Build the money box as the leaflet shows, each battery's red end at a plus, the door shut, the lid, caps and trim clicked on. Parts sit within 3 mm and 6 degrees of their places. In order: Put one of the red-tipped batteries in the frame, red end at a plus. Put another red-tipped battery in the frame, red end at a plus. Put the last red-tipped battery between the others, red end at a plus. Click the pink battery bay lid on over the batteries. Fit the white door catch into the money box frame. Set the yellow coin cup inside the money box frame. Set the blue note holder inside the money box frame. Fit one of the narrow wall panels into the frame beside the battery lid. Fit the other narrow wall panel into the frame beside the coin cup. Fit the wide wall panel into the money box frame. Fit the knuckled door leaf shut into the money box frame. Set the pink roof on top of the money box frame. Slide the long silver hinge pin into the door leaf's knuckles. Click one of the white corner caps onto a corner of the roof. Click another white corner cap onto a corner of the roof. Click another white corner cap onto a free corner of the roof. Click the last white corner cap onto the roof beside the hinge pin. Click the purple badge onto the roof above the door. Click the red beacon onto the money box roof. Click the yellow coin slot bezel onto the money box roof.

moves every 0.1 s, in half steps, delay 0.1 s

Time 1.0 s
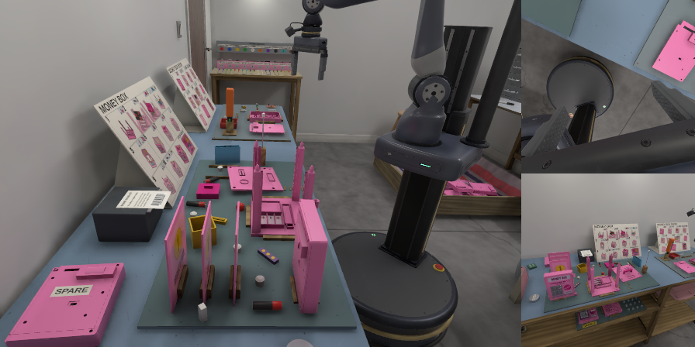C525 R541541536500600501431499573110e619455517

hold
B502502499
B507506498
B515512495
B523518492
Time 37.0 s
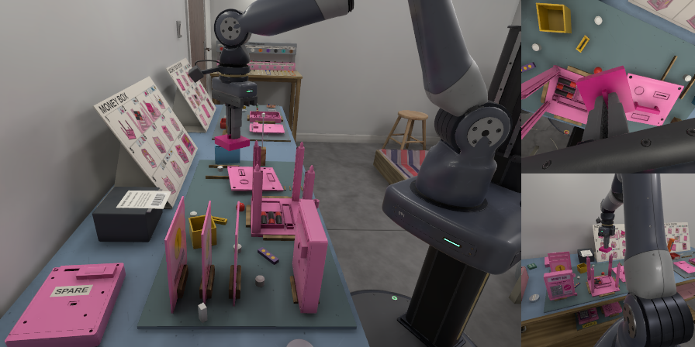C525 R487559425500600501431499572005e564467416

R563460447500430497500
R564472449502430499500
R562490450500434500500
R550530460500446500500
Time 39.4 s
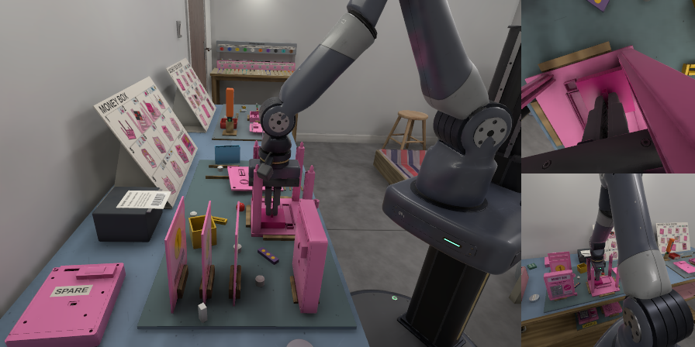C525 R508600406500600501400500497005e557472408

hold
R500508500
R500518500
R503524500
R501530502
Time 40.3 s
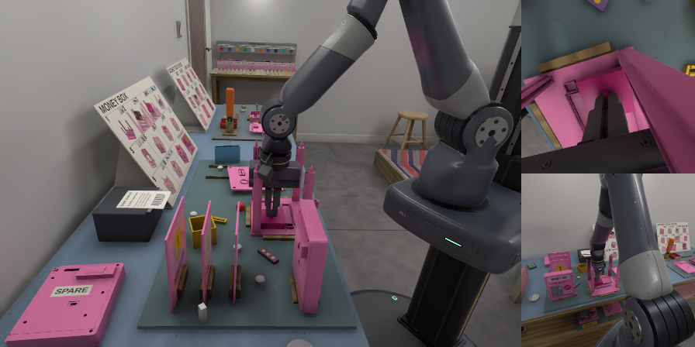C525 R508601406500600501400500497005e556473408

R501502502502500499510
R501500502500500500508
hold
hold
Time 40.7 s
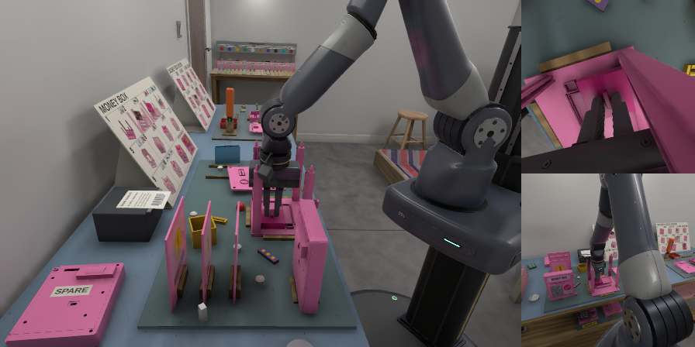C525 R508601406500600501400500497013e556473408

hold
hold
R500472500500500500503
R500440500
R503414500
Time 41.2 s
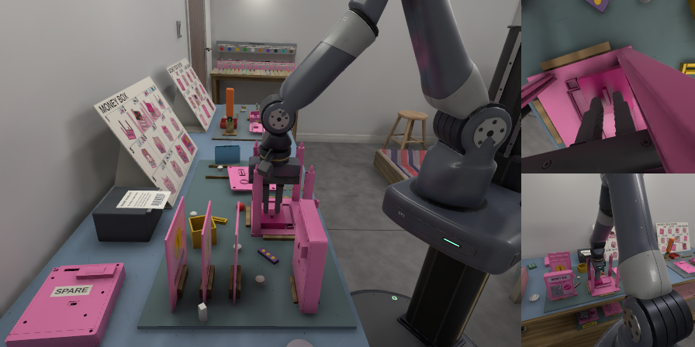C525 R508597406500600501400500497016e558471408

R503398500
R500392500
R499390498502498499500
R495396484504496499500
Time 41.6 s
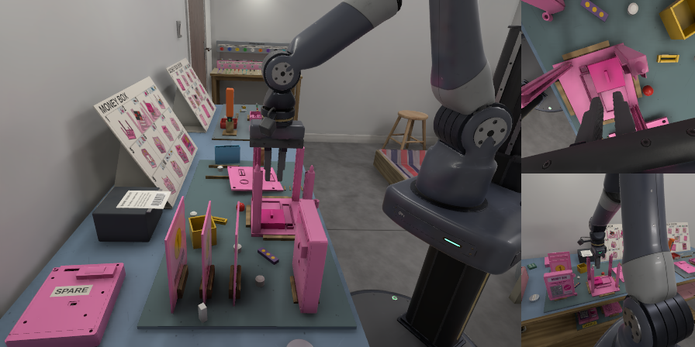C525 R508574406500600501400500497016e571462409

R487406467507492500510
R475434441511484501500
R466462420516478501500
R462486408518476501500
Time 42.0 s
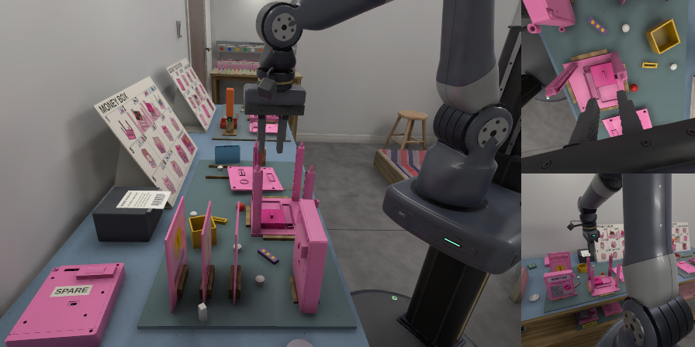C525 R504557397499600508401500488026e579459406

R460500402518476504500
R460508402516476505500
R457508402518476507500
R459506403518474507500
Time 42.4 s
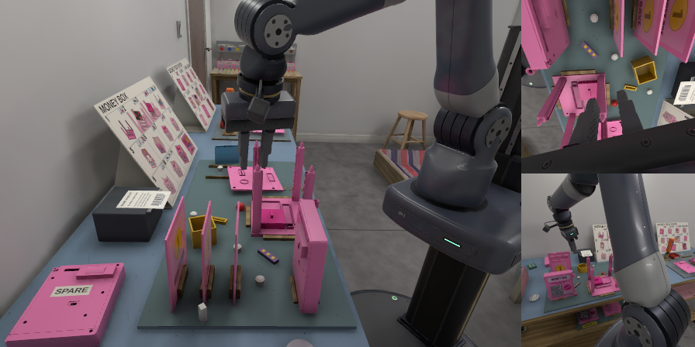C525 R495556375493597521405500470026e571464395

R460504405518474507500
R459506403516476508500
R460510405514476509500
R463524412514478509500
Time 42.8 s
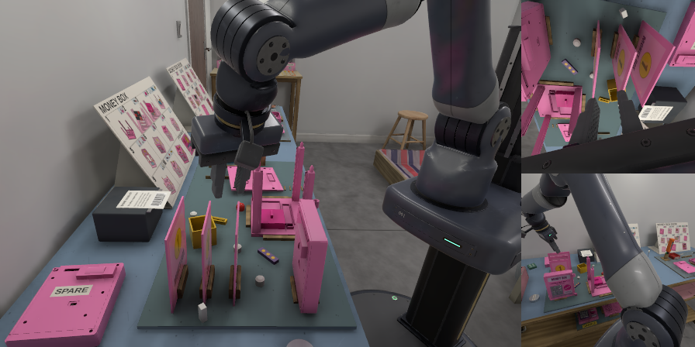C525 R486558353483593532412500453026e564474380

R466542423512480509500
R475564444508484507500
R484578467504490505500
R493586485502496503500
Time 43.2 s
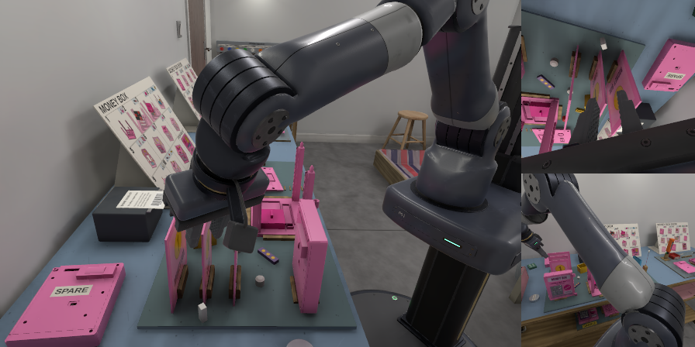C525 R479569338474589537419501442026e558486367

R498584497
R501572502
R501554502
R501528502
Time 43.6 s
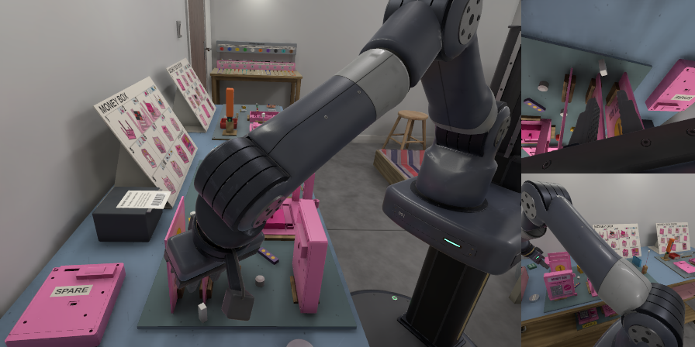C525 R479586337473589538419501441026e554495362

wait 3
R501500502
hold
hold
R501500504
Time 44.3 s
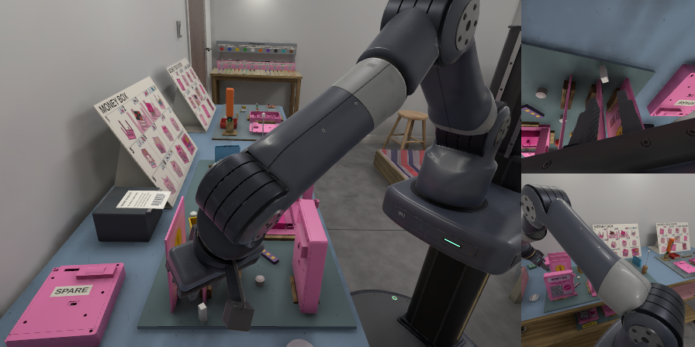C525 R479589337473589537419500441026e553497362

hold
hold
hold
R498496504504498505497
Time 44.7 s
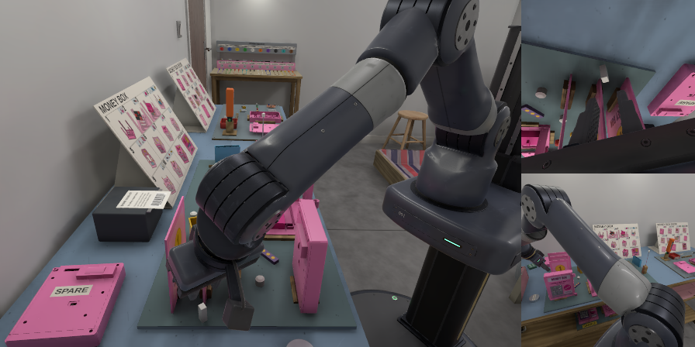C525 R479589337473589537419500441026e553497362

R498496507508498507497
R499498506506500505500
R500498503
hold
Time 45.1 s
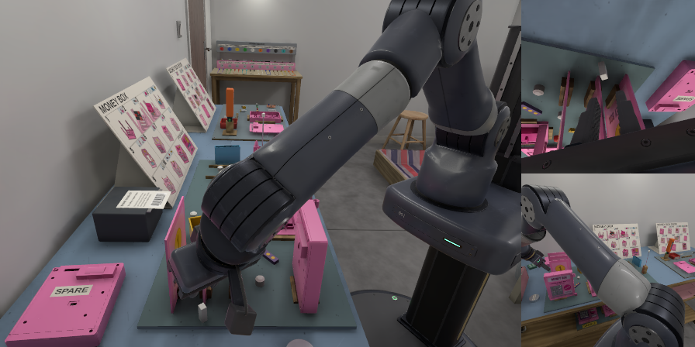C525 R478588338470586541420500440023e553497361

hold
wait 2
R500518503
R501534504
R501542504
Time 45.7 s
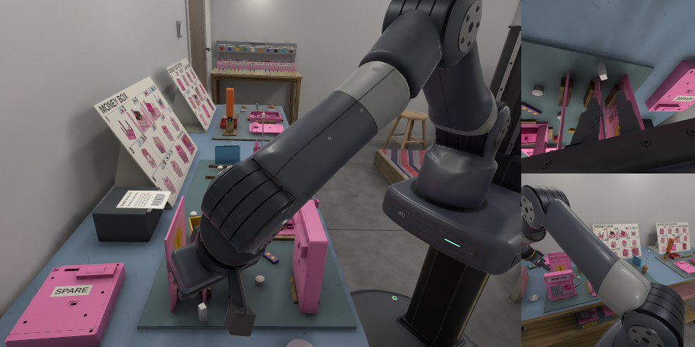C525 R478590338470586541420500440023e553498361

R501538502
R501536502
R501528502
R501516502
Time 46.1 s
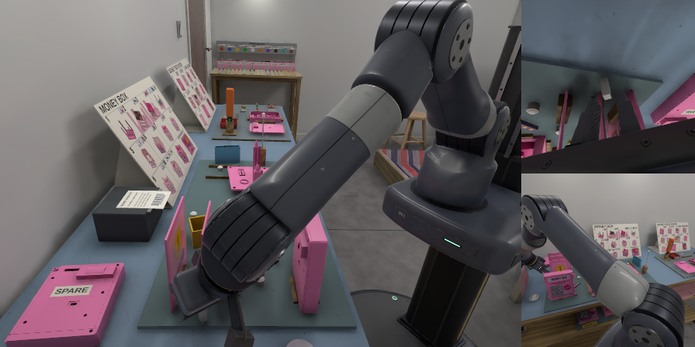C525 R478599338470586541420500440023e551502359

R501504502
hold
R501498502500500500484
hold
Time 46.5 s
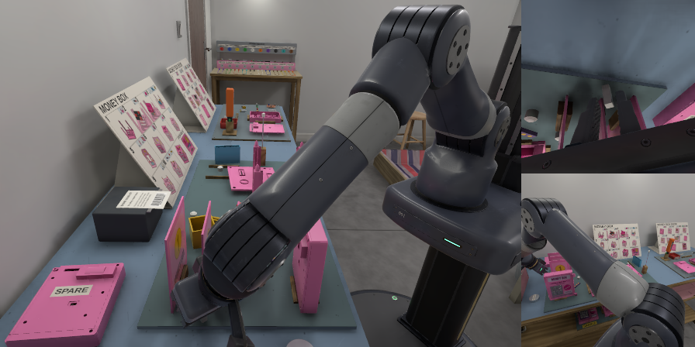C525 R478601338470586541420500440023e550504359

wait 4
R501498502500500500496
hold
hold
hold
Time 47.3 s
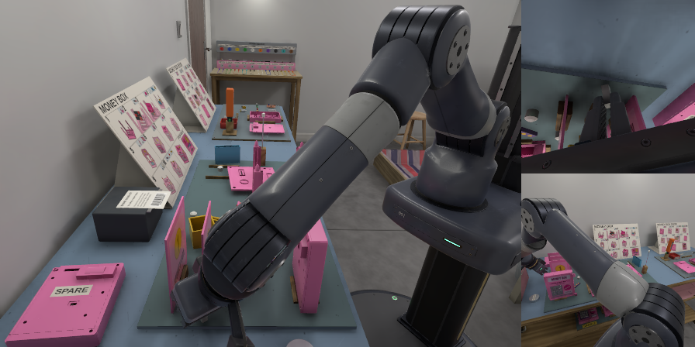C525 R478601338470586541420500440009e550504359

R500472503
R500442503
R501416502
R501404502
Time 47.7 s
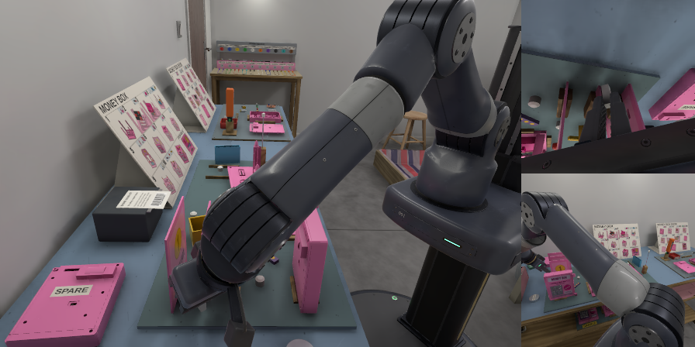C525 R478593338470586541420500440009e552500360

R501396502
R500396503
R501394504500502500500
R503400513500508500500
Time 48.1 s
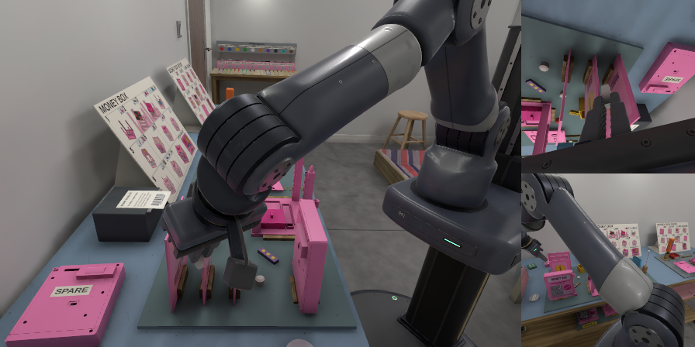C525 R478570338470586541420500440009e556490364

R506412538500522500500
R507432565500540500500
R510468588500554500500
R514504600502562499500
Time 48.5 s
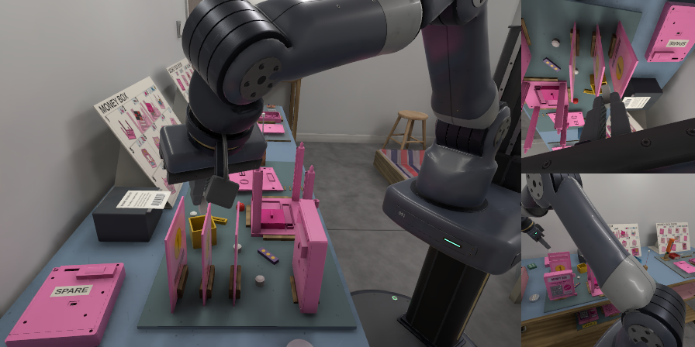C525 R479553348479586546409499459009e558484369

R515522605502566499500
R514526600500566500500
R515526602500566500500
R517528601500566500500
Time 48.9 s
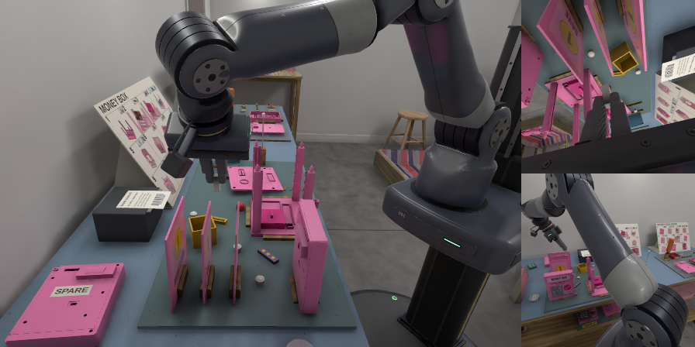C525 R482558370503586550400500508009e553485377

R514530597500564500500
R513536593502562499500
R511548580500554500500
R510562563500544500500
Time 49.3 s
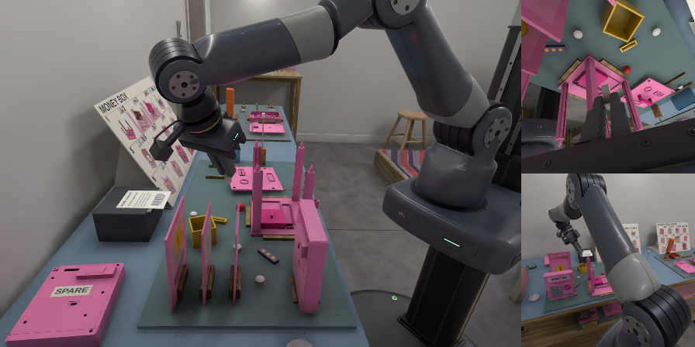C525 R485566391527586543415500553009e546487388

R507574542500530500500
R504582525500516500500
R504584512500506500500
R502580503
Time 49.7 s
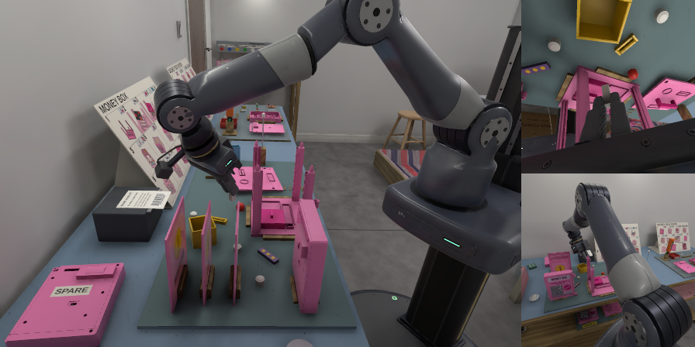C525 R486583399535586537427500569009e539493394

R503568500
R503550500
R501524502
R500506500
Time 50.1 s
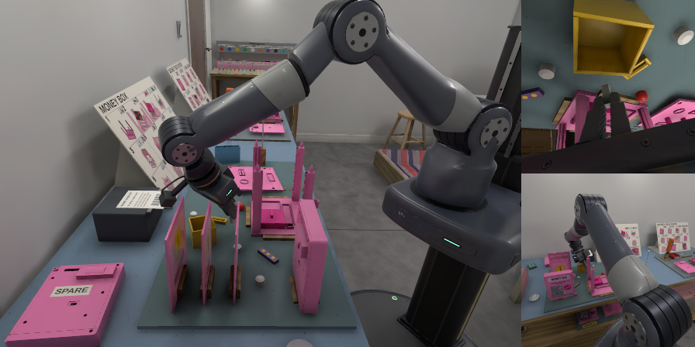C525 R486597399535586537427500568009e535500393

hold
hold
R504500502
R504504502
R504510502
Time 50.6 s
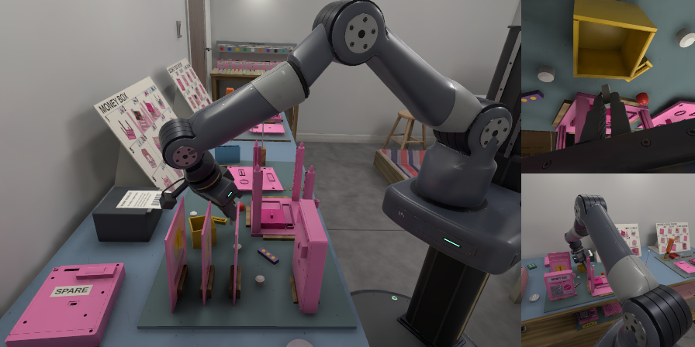C525 R486597399535586537427500568009e535501393

R501514502
R501514502
R501512502
R503506500
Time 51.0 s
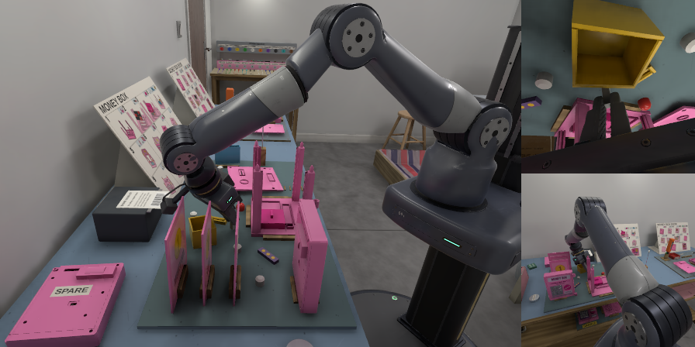C525 R486600399535586537427500568009e534502393

hold
hold
hold
R501500502500502500510
R501500502500502500507
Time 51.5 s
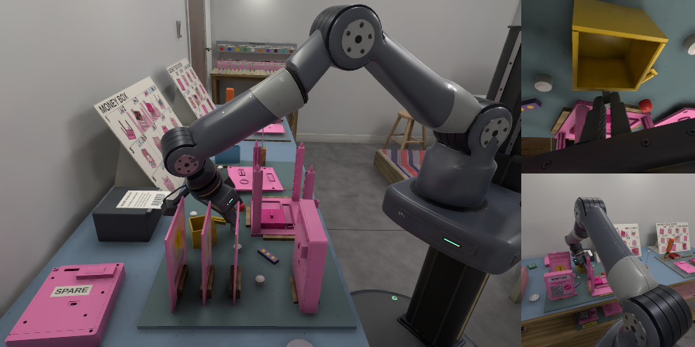C525 R486601399535586537427500568009e534503393

hold
hold
hold
hold
hold
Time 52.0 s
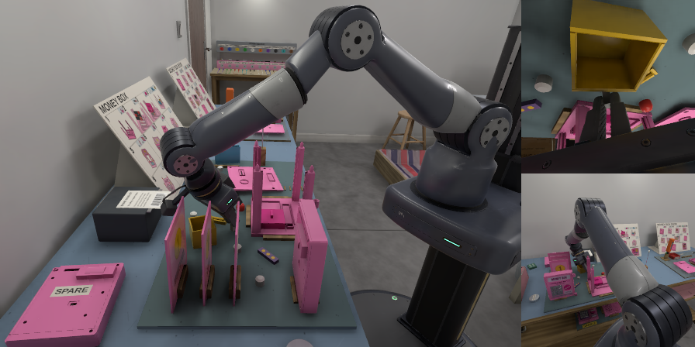C525 R486601399535586537428500569009e534503393

hold
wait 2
R503474500500500500503
R503452500498506501510
R504456499500526503500
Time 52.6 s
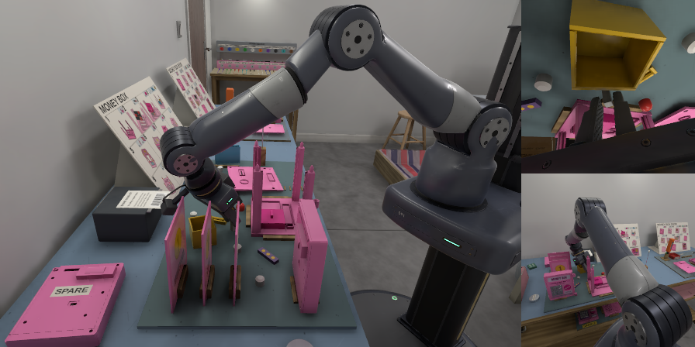C525 R486599399535586537428500569019e534502393

R506472498498548504500
R508484497497560502500
R509488498498564504500
R506494498498564504500
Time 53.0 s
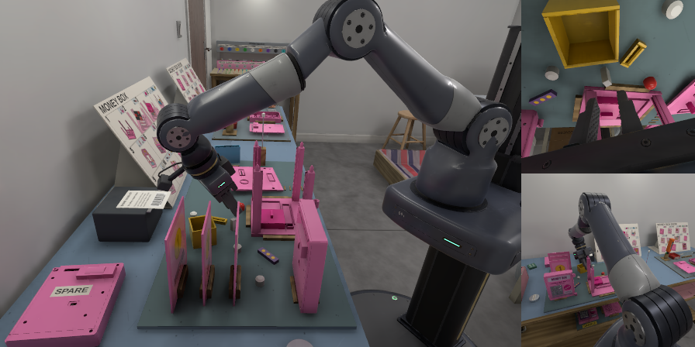C525 R487592398542588524452499588026e535499397

R506492498498562504500
R505492496499564506500
R505492496499564506500
R503492498499564506500
